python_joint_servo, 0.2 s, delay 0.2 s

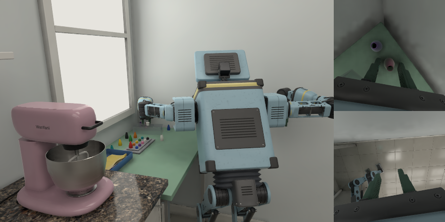R joints 118 109 -76 142 100 -97 48, 262 -434 116, 0 0 -100, -25 -97 0, 42. L joints 114 43 -87 49 82 -72 22, 694 476 20, 25 7 -97, 27 -96 0, 42. Torso joints 361. Base. Camera -1231 402 609, 97 -5 -24, -6 -100 -3
right.servo_j([2.060, 1.900, -1.321, 2.473, 1.745, -1.696, 0.835])
right.gripper.move(0.042)
left.servo_j([1.990, 0.756, -1.519, 0.847, 1.427, -1.254, 0.387])
left.gripper.move(0.042)
torso.move(0.361)
base.move(0.000, 0.000, 0.000)

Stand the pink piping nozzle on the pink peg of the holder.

left.servo_j([1.987, 0.752, -1.518, 0.836, 1.427, -1.250, 0.381])
